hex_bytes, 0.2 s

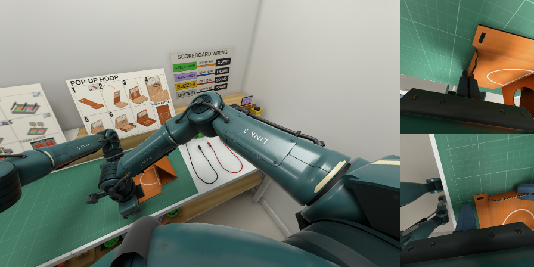R -233 531 187, -1 100 -2, -49 1 87, 0. L -305 527 278, 29 82 -50, 87 -1 50, 2. Base. Camera 548, 0 66 75, 100 0 0

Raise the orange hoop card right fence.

7FA81C83F800800800FFD800800800800800800FE3800800800
